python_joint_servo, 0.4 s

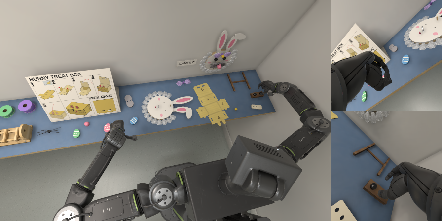R joints 92 77 -116 65 118 -33 -26, 524 -581 72, 1 0 -100, 100 2 1, 21, tips 13 16 105, 12 63 106, 5 36 63, -8 34 55, -18 33 50. L joints 107 100 -114 137 57 -59 45, 395 348 150, 0 0 -100, -100 0 0, 0, tips 14 -34 90, 17 -43 91, 6 -37 57, -8 -35 51, -18 -34 46. Torso joints 762. Base. Camera 99 236 1019, 38 -14 -91, -21 -98 7
right.servo_j([1.603, 1.338, -2.028, 1.139, 2.054, -0.570, -0.449])
right.gripper.move(0.021)
right.move_thumb(0.013, 0.016, 0.105)
right.move_index(0.012, 0.063, 0.106)
right.move_middle(0.005, 0.036, 0.063)
right.move_ring(-0.008, 0.034, 0.055)
right.move_little(-0.018, 0.033, 0.050)
left.servo_j([1.876, 1.742, -1.990, 2.391, 1.003, -1.035, 0.792])
left.gripper.move(0.000)
left.move_thumb(0.014, -0.034, 0.090)
left.move_index(0.017, -0.043, 0.091)
left.move_middle(0.006, -0.037, 0.057)
left.move_ring(-0.008, -0.035, 0.051)
left.move_little(-0.018, -0.034, 0.046)
torso.move(0.762)
base.move(0.000, 0.000, 0.000)

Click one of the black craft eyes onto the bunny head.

right.servo_j([1.530, 1.306, -2.032, 1.137, 2.074, -0.499, -0.445])
right.gripper.move(0.020)
right.move_index(0.013, 0.062, 0.105)
right.move_little(-0.018, 0.033, 0.051)
left.move_thumb(0.015, -0.036, 0.089)
left.move_index(0.017, -0.041, 0.091)
left.move_middle(0.006, -0.037, 0.056)
left.move_ring(-0.009, -0.035, 0.050)
left.move_little(-0.018, -0.034, 0.045)
